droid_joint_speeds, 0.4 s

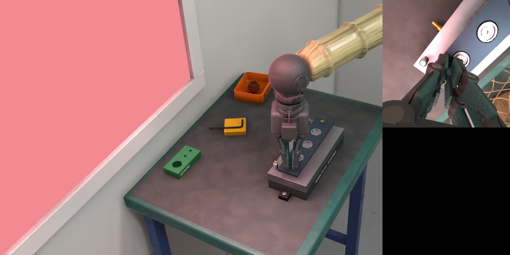R joints 115 21 78 98 113 84 -51, 690 78 890, 0 0 -100, -82 -57 0, 8. Torso joints 402. Camera 120 808 1746, 61 -48 -62, -69 -71 -13

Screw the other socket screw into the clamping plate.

[0.22, -0.03, -0.25, 0.08, 0.18, -0.20, 1.93, 1.00, 0.000]
